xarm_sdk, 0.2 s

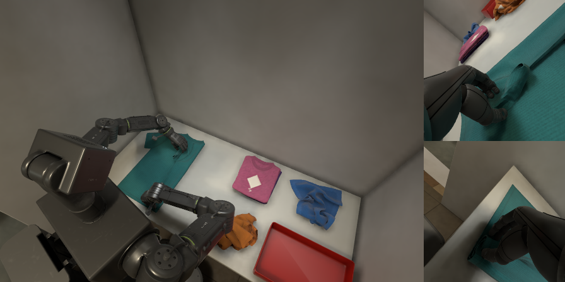R 218 152 24, 3 -12 -99, -21 97 -12, 24, tips 13 21 105, 18 58 106, 3 58 105, -10 58 102, -23 60 92. L 540 289 23, 3 -11 -99, -24 96 -11, 28, tips 13 -19 104, 18 -60 105, 3 -60 105, -11 -60 102, -23 -62 92. Base. Camera 91 -365 1069, 46 42 -78, 66 -75 -1
right.set_servo_cartesian([218.4, 151.6, 24.3, -172.9, 0.1, -167.8])
right.set_gripper_position(257)
right.move_thumb(12.6, 20.8, 104.8)
right.move_index(17.7, 57.7, 105.6)
right.move_middle(3.2, 57.9, 105.3)
right.move_ring(-10.3, 58.4, 102.0)
right.move_little(-23.5, 59.8, 92.0)
left.set_servo_cartesian([540.2, 288.7, 23.3, -173.4, 0.3, -166.1])
left.set_gripper_position(295)
left.move_thumb(12.7, -19.0, 104.3)
left.move_index(17.7, -59.7, 105.0)
left.move_middle(3.5, -59.6, 105.4)
left.move_ring(-10.8, -60.4, 102.4)
left.move_little(-23.4, -61.8, 91.7)
base.move(0.0, 0.0, 0.0)

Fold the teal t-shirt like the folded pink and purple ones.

right.set_servo_cartesian([215.0, 166.6, 24.0, -177.1, 0.3, -167.8])
right.set_gripper_position(292)
right.move_thumb(12.6, 19.0, 104.7)
right.move_index(17.7, 59.5, 105.6)
right.move_middle(3.3, 59.7, 105.3)
right.move_ring(-10.3, 60.2, 102.0)
right.move_little(-23.5, 61.8, 92.0)
left.set_servo_cartesian([536.7, 304.1, 24.7, -176.7, 0.1, -165.1])
left.set_gripper_position(353)
left.move_thumb(12.8, -16.2, 104.3)
left.move_index(17.8, -61.7, 105.0)
left.move_middle(3.5, -62.0, 105.4)
left.move_ring(-10.8, -62.3, 102.3)
left.move_little(-23.4, -64.2, 91.7)
